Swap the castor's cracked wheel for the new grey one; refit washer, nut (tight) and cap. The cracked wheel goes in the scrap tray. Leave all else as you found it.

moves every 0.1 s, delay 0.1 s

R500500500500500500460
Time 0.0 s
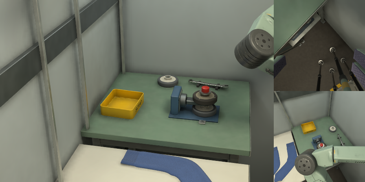C527 R635649603489599503584508554120e585610535

R494500498500503500460
R485500495499507499460
R474501492499511498460e494515480
R466501490499515498460e497511468
R461500488498518498460e502504461
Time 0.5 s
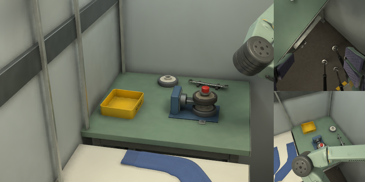C527 R625649600491600503591507541087e583615527

R460500488498518498460e505500461
R459500488498519498466e504505467
R459500488499519499500e504506470
R460501488499519499500e507500472
R459501487499519499500e508498475
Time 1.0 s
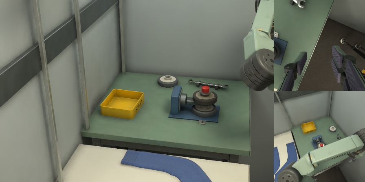C527 R604649594496600503600504508044e586617510

R459500487499519499500e507500480
R460500488499519499500e506500485
R459500488498519500500e506498487
R459501488499519500500e506497488
R459501488499519500500e502502493
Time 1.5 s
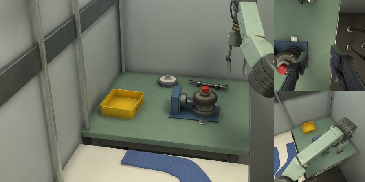C527 R583649587499600501597501474044e589617501

R459500488499519500500e502499496
R460500488499519500500e502498497
R462500488499518500500e500502498
R469500490500515500500
R478501494500510500500
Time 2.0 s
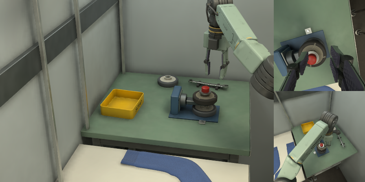C527 R563649581501600500584499446044e589618500

R487500497500506501500
hold
hold
hold
R500500500
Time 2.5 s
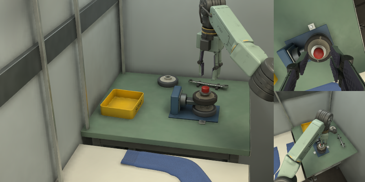C527 R560649580500600500581500441044e588619500

R499501500500501500500
R498505498500506500500e503496497
R497510497500511500500e505494494
R496514495500514500500e503500493
R495516495500515500500
R496519496500512500500
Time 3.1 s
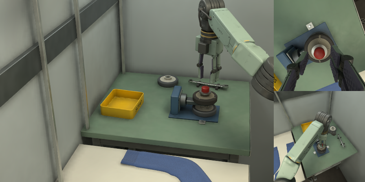C527 R559654579500600500571500429044e589619498

R497520497500508500500
R499516499500504500500
R499511499
R500506500
hold
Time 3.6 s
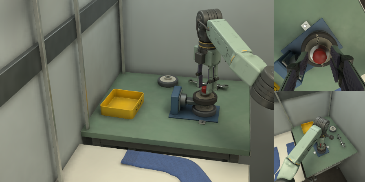C527 R557662578500600500563500422044e589624496

hold
R500499500500500500460
R500499500500500500460
R500500500500500500460
R500500500500500500462
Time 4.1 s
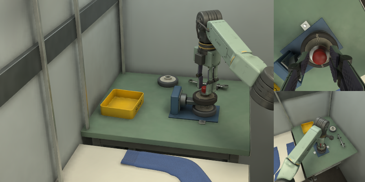C527 R557662578500600500563500422034e589624496

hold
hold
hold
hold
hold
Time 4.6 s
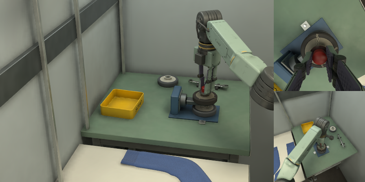C527 R557662578500600500563500422026e589624496

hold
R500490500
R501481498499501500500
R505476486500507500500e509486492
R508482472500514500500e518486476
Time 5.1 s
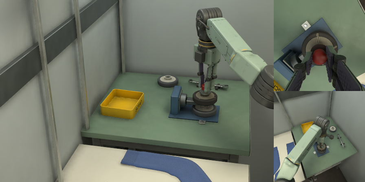C527 R558657577500600500561500421026e590620495

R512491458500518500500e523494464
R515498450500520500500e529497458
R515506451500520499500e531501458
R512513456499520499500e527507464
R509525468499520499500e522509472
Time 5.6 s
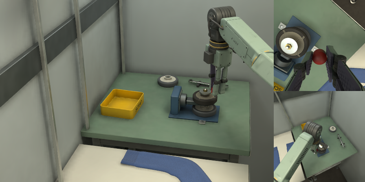C527 R564655555500600501532501405026e605620475

R506536480499520500500e515512479
R504545490500519500500e506522485
R501549496500518500500e499529490
R500546499500516500500e497527494
R500536500500513500500
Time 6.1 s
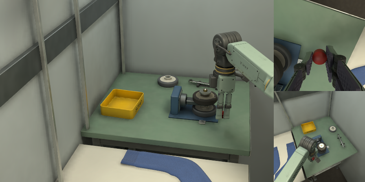C527 R567676547500600500498500400026e608631468

R500524501500507500500
R500516500
hold
R500502500500500500500
R500501500
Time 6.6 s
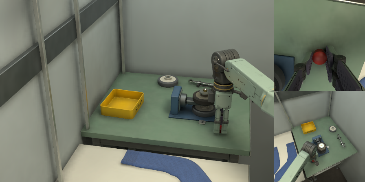C527 R567685547500600500489500401026e607635467

hold
R500501500500500500514
hold
hold
hold
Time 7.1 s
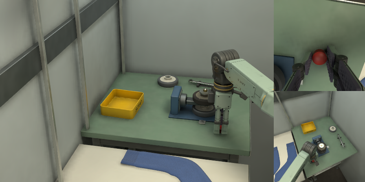C527 R567686547500600500489500401037e607635467

hold
hold
R500499500
R500491500
R500481500500501500484
R500471500500504500500
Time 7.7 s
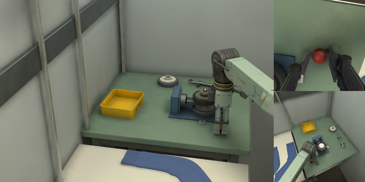C527 R567682547500600500489500401039e607633467

R500464501500508500500e504475504
R499457504500513500500e504466508
R497454509500516500500e499469513
R494460520500517500500
R491471531500517500500
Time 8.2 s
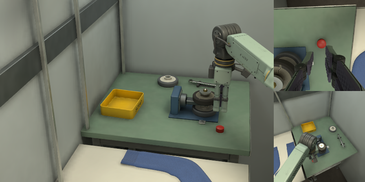C527 R566661551500600500467500406024e607620473

R487483542500517500500
R486493547500516500500
R487499545500514500500
R488500540500512500500
R491501528500508501500
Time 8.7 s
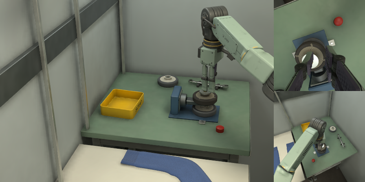C527 R559656573501600500443500418024e593618492

R494501519500505501500
R498501508
R499500502501501500500
hold
hold
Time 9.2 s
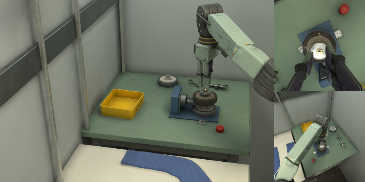C527 R557657578500600500439500421024e590618497

R500502500500493500500
R500505500500486500500
R500507500500483500500
R501507500500482500500
R501506500500481500500
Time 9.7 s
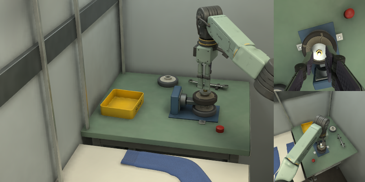C527 R557659578500600500457500410024e591618496

R500507500500482500500
R500507500500487500500
R500507500500493500500
R500504500500497500500
R500502500
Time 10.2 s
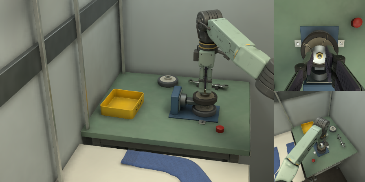C527 R558662578500600500476500403024e591617496

Re501496501
hold
hold
R500500500500500500476
hold
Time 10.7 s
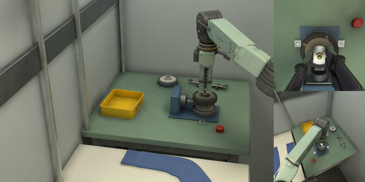C527 R558662578500600500476500403024e592616496

hold
hold
hold
hold
hold
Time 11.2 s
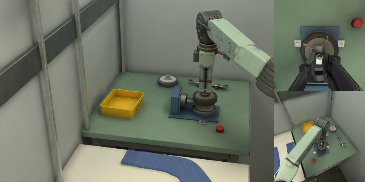C527 R558662578500600500476500403011e592616496

hold
R500500500500498500500
R500499500500487500500
R500499500500476500500
R500499500500470500500
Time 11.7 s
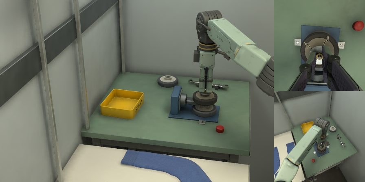C527 R558662578500600500494500400011e592615496

R500499500500471500500e502495501
R500499500500480500500
hold
hold
hold
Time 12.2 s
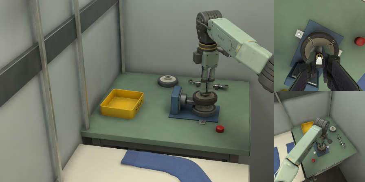C527 R557662578500600500522500402011e593613496

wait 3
R500498500
hold
hold
R500498500500477500500e498504500
R500498500500455500500e498503501
R500498500500445500500e501497501
R500498500500443500500e501498500
R500498500500442500500e501498500
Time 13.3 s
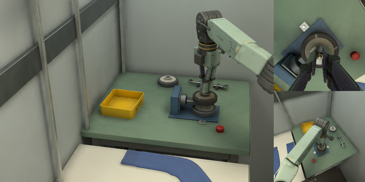C527 R557662578500600500573500432011e593614496

R500498500500442500500e499502500
R500498500500443500500
R500498500500444500500e500500500
R500498500500442500500e501498500
R500498500500442500500e498504500
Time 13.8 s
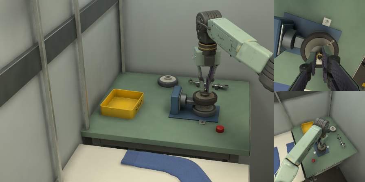C527 R557662578500600500596500528011e593614496

R500498500500443500500e500499500
R500498500500442500500e499503500
R501498500500443500500e501497501
R501498500500443500500e500499501
R501498500500442500500e501497501
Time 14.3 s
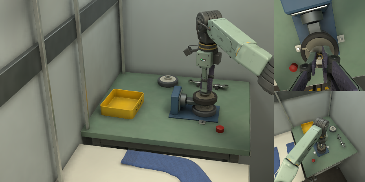C527 R557662578500600500526500596011e593614495

R501498500500443500500e500500501
R501498500500443500500e500499501
R501498501500443500500e499501501
R500498501500443500500e500499501
R500498501500442500500
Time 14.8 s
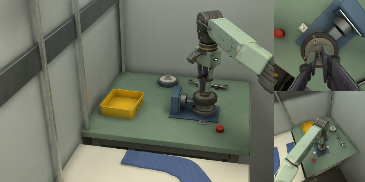C527 R558662578500600500432500574011e593614495

R500498500500441500500e501496501
R500498500500446500500e500499501
R500498500500467500500
R500498500500486500500
hold
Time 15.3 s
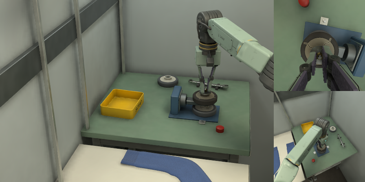C527 R558662578500600500400500500011e594612496

hold
R500498500500500500510
R500498500500500500509
hold
hold
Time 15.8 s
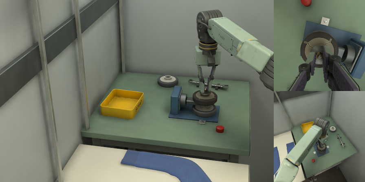C527 R558661578500600500400500500019e594612496

R500501500500504500500
R500501500500522500500
R500500500500543500500
R500500500500554500500
R500500500500556500500
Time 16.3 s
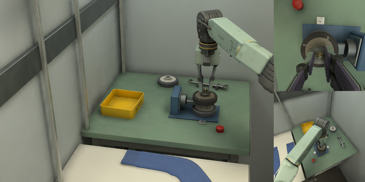C527 R558662578500600500408500539020e592616495

R500500500500556500500e491520501
R500501499500557500500
R500501500500557500500e498505500
R500500500500557500500
R500499500500557500500e501496501
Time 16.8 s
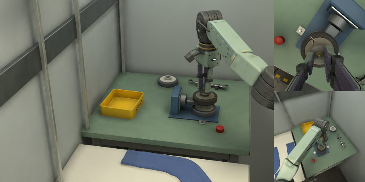C527 R558662578500600500483500599020e589622496

R499500500500557500500e501498500
R499500500500555501500
R500500500500556500500e500500500
R500501500500557500500
R500500500500556500500e499501501
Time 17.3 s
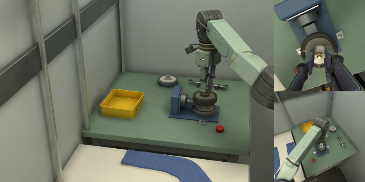C527 R557662578500600500575500567020e589622496

R500500501500557500500e501498500
R500500500500557500500
R500500500500556500500e501496500
R500500500500556500500
R500500500500556500500e499501501
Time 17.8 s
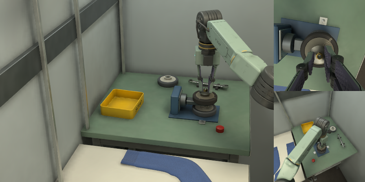C527 R557662578500600500596500472020e589622496

R500501501500556500500e501498500
R500500501500556500500
R501499500500556500500e500499501
R500500500500557500500e501499499
R500500500500556500500e500500500
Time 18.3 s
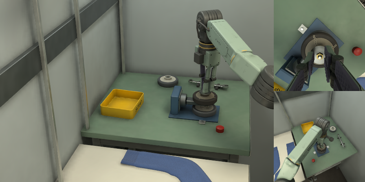C527 R558662578500600500528500404020e589622496

R501500500500556500500e501498499
R501501500500553500500
R500500499500534500500
hold
R499500500500502500500
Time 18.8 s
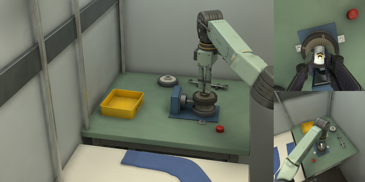C527 R558662578500600500451500413020e589624496

hold
hold
R500500500
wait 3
R500500500500500500480
hold
hold
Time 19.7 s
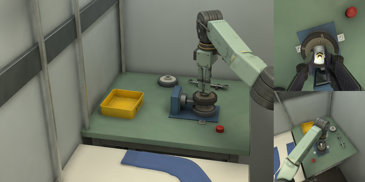C527 R558662578500600500450500413016e589624496

hold
hold
hold
hold
hold
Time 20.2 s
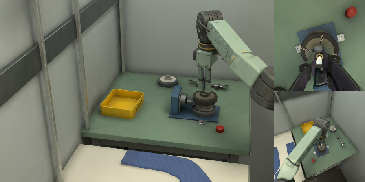C527 R558662578500600500450500413011e589624496

R500500500500488500500
R500500500500467500500
R500500500500451500500e507482499
R500500500500444500500
R500500500500444500500
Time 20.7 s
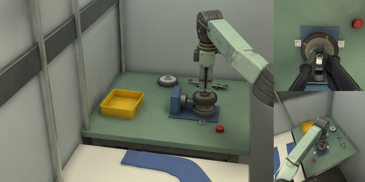C527 R558662578500600500498500400011e591618496

R500500500500445500500
R500500500500445500500e504492501
R500500500500444500500e502496500
R500500500500445500500e499503500
R500500500500444500500e500500500
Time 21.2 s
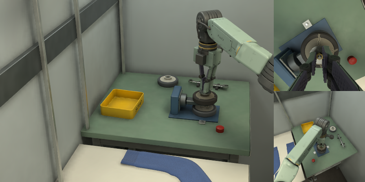C527 R557662578500600500583500444011e593614496

R500500500500445500500e501499499
R500500500500444500500e500500499
R500500500500445500500e500502498
R500500500500445500500e500502499
R501500500500444500500
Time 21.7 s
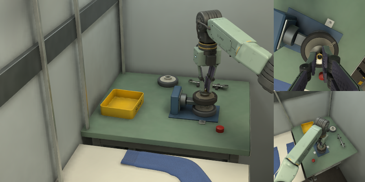C527 R557662578500600500592500539011e593614496

R501500500500444500500e500501499
R501500500500444500500e500501499
R501500500500443500500e498505499
R501500500500444500500
R501500500500444500500e499501500
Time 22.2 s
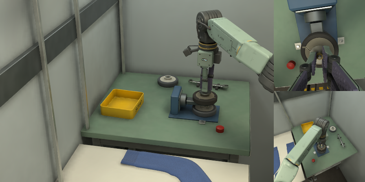C527 R557662578500600500517500598011e593613496

R501500500500443500500e500500500
R501500501500445500500e498505499
R500500501500445500500e500501499
R500500501500445500500e498504500
R500500501500445500500e500500500
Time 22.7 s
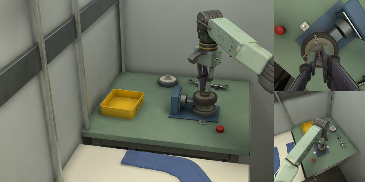C527 R558662578500600500426500568011e593614495

R500500501500445500500
R500500501500455500500
R500500500500476500500
hold
hold
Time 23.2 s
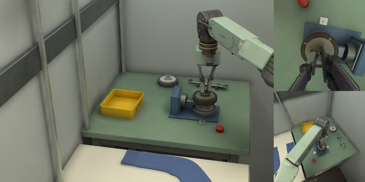C527 R558662578500600500400500504011e595610496

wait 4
R500501500
hold
hold
R500501500500500500510
R500501500500500500509
hold
hold
